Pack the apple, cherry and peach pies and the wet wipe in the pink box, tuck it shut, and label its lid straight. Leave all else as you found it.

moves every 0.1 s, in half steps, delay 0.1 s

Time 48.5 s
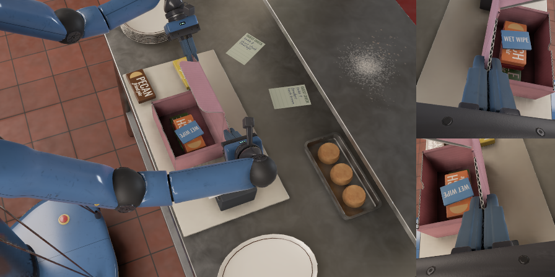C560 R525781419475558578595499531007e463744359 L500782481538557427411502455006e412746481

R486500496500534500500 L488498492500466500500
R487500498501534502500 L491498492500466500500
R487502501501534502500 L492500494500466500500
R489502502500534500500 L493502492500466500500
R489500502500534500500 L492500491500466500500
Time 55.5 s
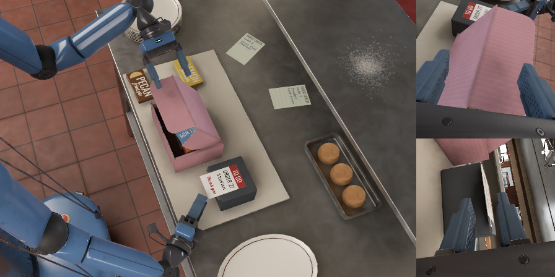C560 R509809382540500592500400500028e416771342 L487769453543553427414500450082e393764463

hold
hold
hold
R500500500 L500500500
hold
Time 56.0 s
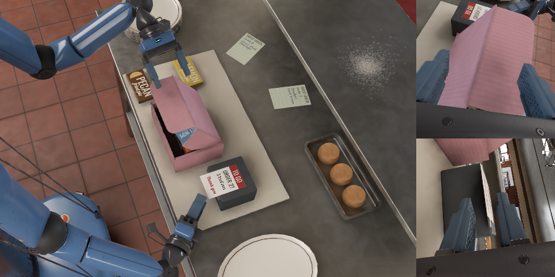C560 R509809382540500591500400500028e415771342 L487769453543553427414500450082e393764463

hold
L499528498
L500556500
L500562500
L500558500
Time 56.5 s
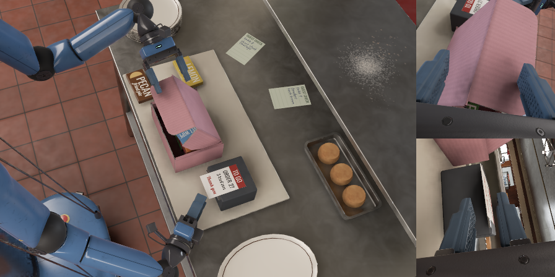C560 R508809382540500591500400500028e415771342 L486776453543553427414500450082e392765462

L500558500
R501500504 L500558500
R511500525 L500558500
R520500544 L500554500
R519500540 L497544500
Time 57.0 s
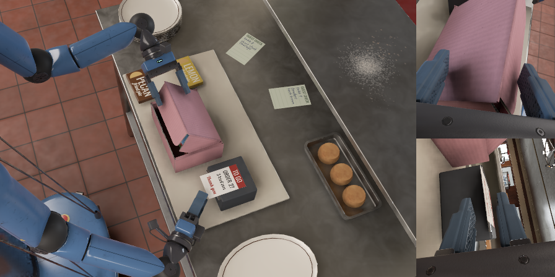C560 R510809387540500592500400500028e417771343 L486793453543553427413501450083e389766461

R513500524500500500472 L495536497
L490530495
L486526493
L482522492
R501500502 L474520488
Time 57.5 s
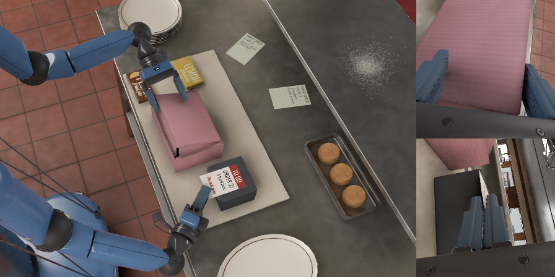C560 R512809390540500592500400500000e418771343 L484799452544553427414502450084e387767460

L461518483
L453512480
L445510476
L443510478
L460512485
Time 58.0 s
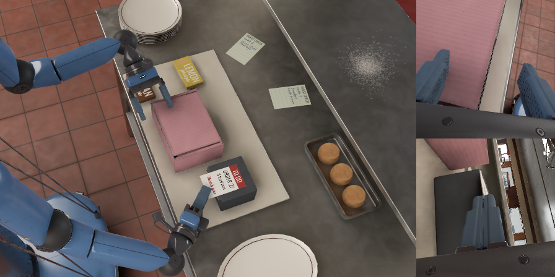C560 R512809390540500592500400500000e418771343 L472803447543553427414501449082e376771455

L482512492
L496508498
R500498500 L503500500498500501495
R493482498 L517474507
R485468495 L533452514501498502470
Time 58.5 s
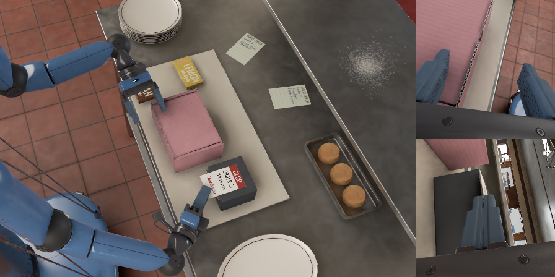C560 R512807390540500592500400500000e417771344 L470803446543553427414500449077e373772453

R478460493 L555456524504494502500
R475458495 L573474532504492502462
R465462509 L581486538503490503500
R455468521500498500500 L581488538503490503471
R450478531 L573490535504490502500
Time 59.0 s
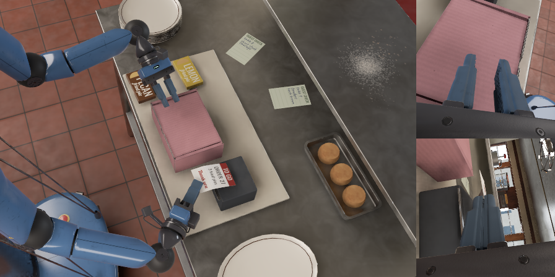C560 R503797391540501592500400501000e403773345 L489796454547556432418500443011e389766461

R453486531502498499500 L560490530504492502489
R463492524 L543492518503494500500
R478496514503498500500 L526494512
R488496505 L512498505
R496498501 L504498502500498500500
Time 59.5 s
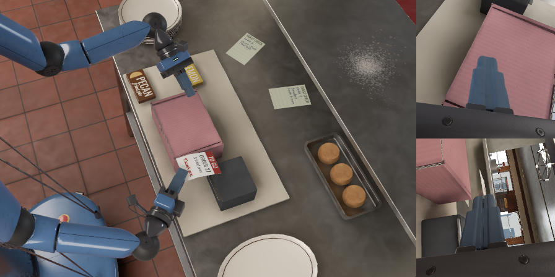C560 R495795397539500592500400500000e395773346 L499794459549557435420500440000e398761464

R500500500 L500500500
hold
R498500507
R490498546
R480498587
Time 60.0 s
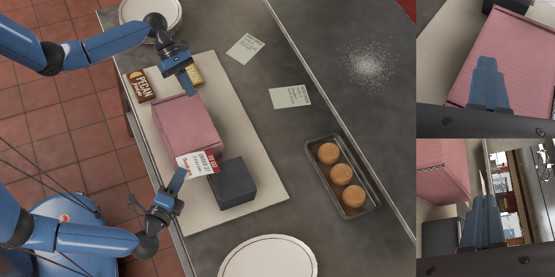C560 R494795399539500592500400500000e395773346 L500794459550557435421500439000e398761464

R475498605
R474498607
R476498606
R478500602498500501500 L502502496
R480514581495498507500 L513510478
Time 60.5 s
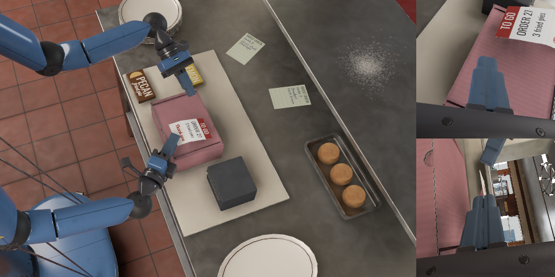C560 R488795427539500592501400500000e393773344 L500794460550557435421500439000e398761464

R486528557493498514500 L524518458
R492534528490500525500 L529522448
R495534507488500529500 L527524449
R499520498492500518500 L520526462
L511528477
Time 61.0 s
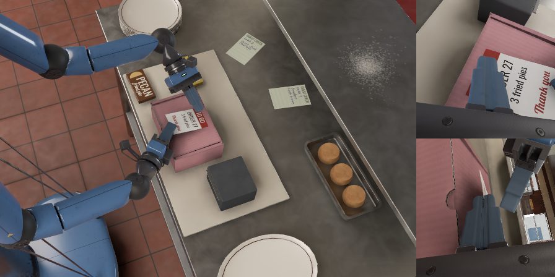C560 R485803437537515592519402508000e396773345 L507801447550557435420500439000e402760461

L506522489
R498500501500500500513 L500514497
L498508501
hold
hold
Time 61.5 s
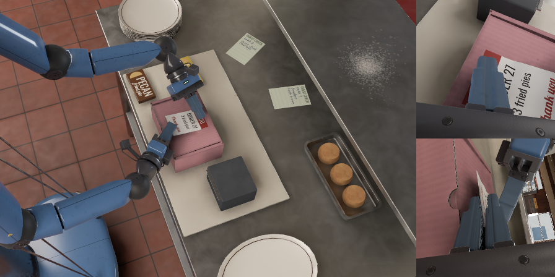C560 R485803438537515592519402508014e396773345 L507804446550557435420500439000e402760460

hold
hold
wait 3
R503498500
hold
hold
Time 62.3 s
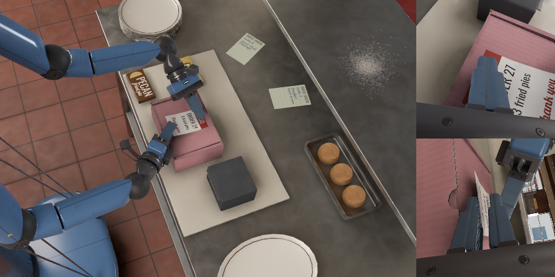C560 R485802437537515592519402508014e397773345 L507804446550557435421500439000e402760460

hold
R493492483
R486484462500500500508
R482476446
R487466440500500500531 L495504497
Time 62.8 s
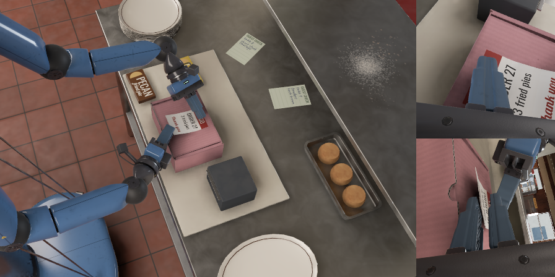C560 R483800432537515592519402508014e393773343 L507804446550557435421500439000e402760460

R494452439 L478504490
R500442442500500500540 L459504483
R503444449500500500527 L450504480
R504452456500500500519 L448504480
R504466468 L448506480501500502500
